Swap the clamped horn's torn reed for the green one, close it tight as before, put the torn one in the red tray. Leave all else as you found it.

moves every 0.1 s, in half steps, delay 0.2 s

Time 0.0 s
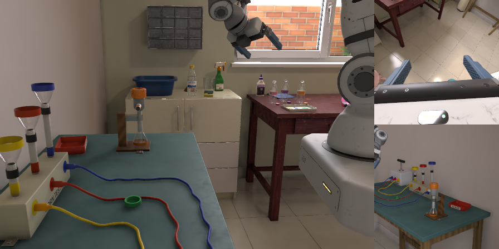C515 R562508518568558544568473432110e580422440

hold
R487502501500504504500
R467504504499508509500
R436506507498514516500
R410510511497520525500
R395512513496524529500
R391512512497526531500
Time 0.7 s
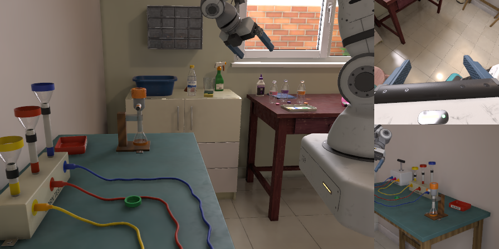C515 R556509518567562540565476428110e577423442

R391512512497526531500
R395512511496526534500
R397514512496526534500
R402514512496526534500
R404514512497526531500
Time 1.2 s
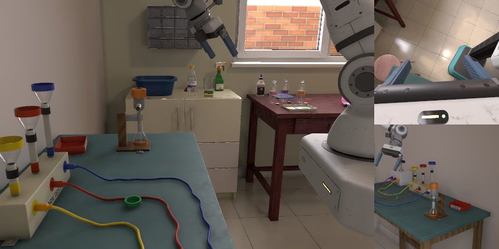C515 R527512521553581523551490415110e564429452

R406512511497526531500
R407512510496526534500
R410510511496526534500
R408512512496524529500
R403514514499520524500
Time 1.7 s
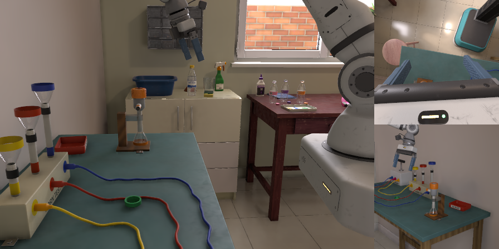C515 R503516523533594509532498405110e554437459

R392516516498516522500
R384518517497516520500
R382520516498516522500
R382524518498518522500
R401520515498518522500
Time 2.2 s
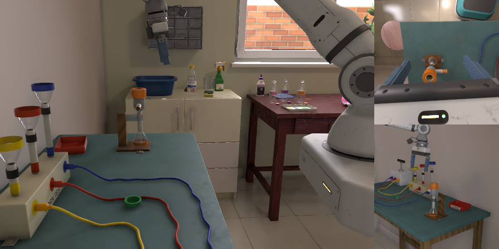C515 R476519526515599502516500401110e543449467

R423518513498514518500
R453510507501510513500
R479504502500504506500
hold
hold
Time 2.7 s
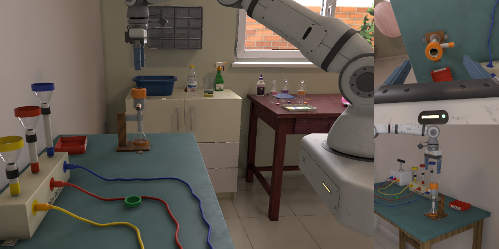C515 R457524528501600500504500400110e532465473

R503500501
R501504502500500500492
R499516503
R498534505500500500479
R497554508
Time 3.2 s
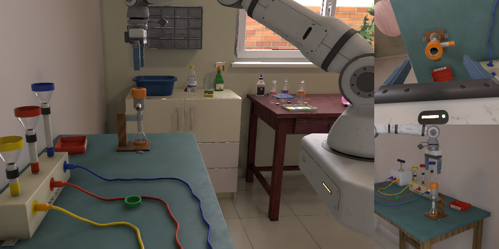C515 R457524528500600500504500400109e532465473

R495564508500500500482
R494562507
R496554506500500500489
R499546503
R501542502501500502493
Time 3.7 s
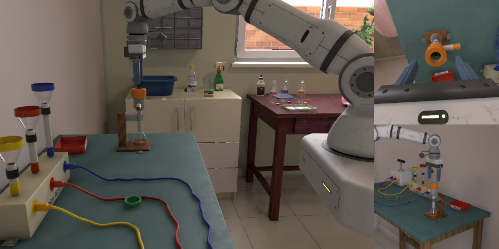C515 R455538530500600500504500400073e530469475

R500538500
R500532500500500500500
R500518500
hold
hold
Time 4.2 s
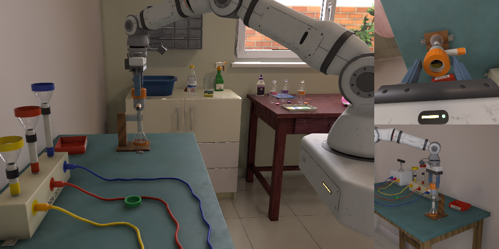C515 R455547530500600500504500400062e529472476

R500498500500500500477
R500500500
hold
hold
hold
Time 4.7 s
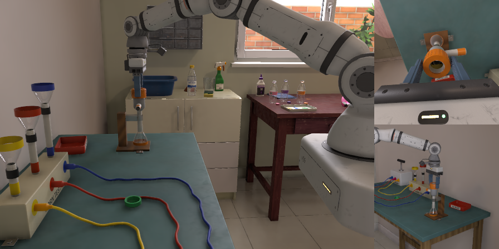C515 R455548530500600500504500400052e529472476

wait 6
R503496501
hold
hold
R503496501500458500500
R503496501500418500500
R503496501500392500500
R503496501500390500500
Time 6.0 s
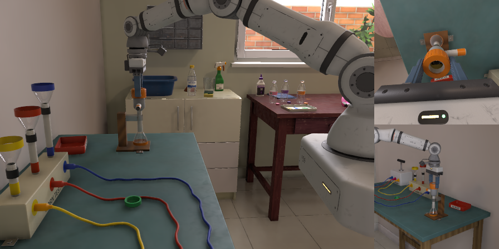C515 R455548530500600500512500401051e529472476

R501496502500390500500
R501496502500390500500
R501496502500390500500
R501496502500392500500
R500496500500392500500
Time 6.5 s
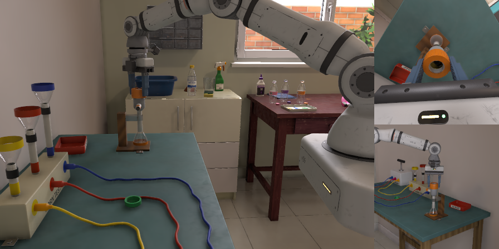C515 R455548530500600500586500450051e529472476

R500496500500390500500
R500496500500390500500
R500496500500398500510
R500496500500434500508
R500496500500472500500
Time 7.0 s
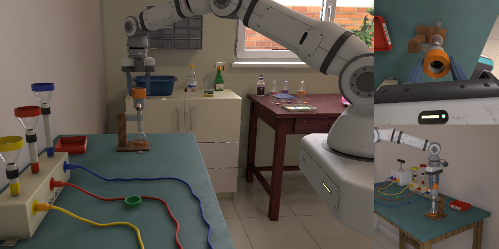C515 R455548530500600500592500540051e529472476

hold
hold
hold
hold
R502500499500546500500
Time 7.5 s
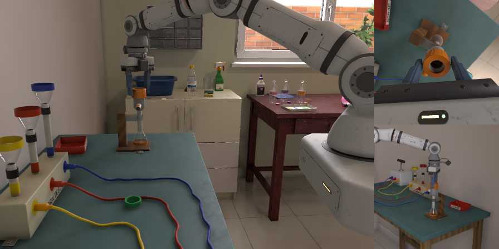C515 R455547530500600500576500565059e529472476

R502500499500592500500
R501500502500620500500
R500500500500622500500
R500500500500622500500
R500498500500620500500
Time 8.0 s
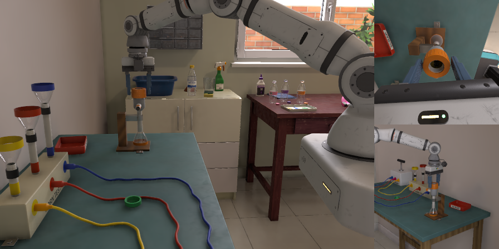C515 R455547531500600500600500510059e529472476

R502498499500620500500
R502500499500622500500
R500500500500622500500
R500500500500622500500
R500500500500622500500
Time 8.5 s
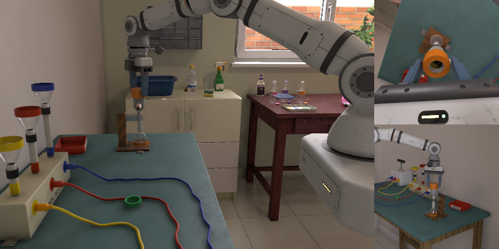C515 R455547530500600500558500419059e529472476

R500500500500622500500
R500500500500620500500
R500500500500620500500
R500498500500622500500
R502498499500622500500
